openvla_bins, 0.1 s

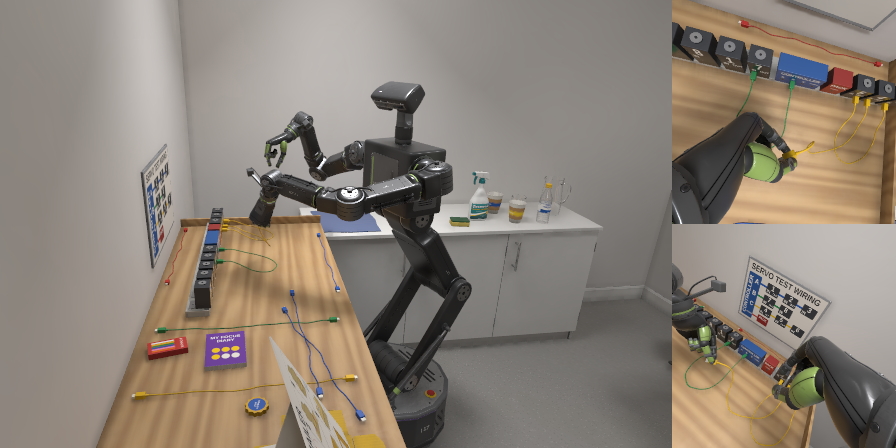R -249 -241 1915, -14 99 3, -90 -11 -42, 7, tips 15 31 125, 15 63 126, 7 43 74, -10 40 66, -21 39 60. L -266 -14 1784, 14 32 94, 64 -75 16, 1, tips 19 -35 125, 16 -56 126, 6 -45 63, -10 -43 56, -22 -42 51. Base. Camera 781, 3 -94 -35

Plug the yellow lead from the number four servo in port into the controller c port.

127 128 127 129 127 129 33 128 126 128 128 130 128 128 128 128 128 128 128 128 128 128 128 128 128 128 128 128 0 128 128 128 128 128 128 128 128 128 128 128 128 128 128 128 128 128 128
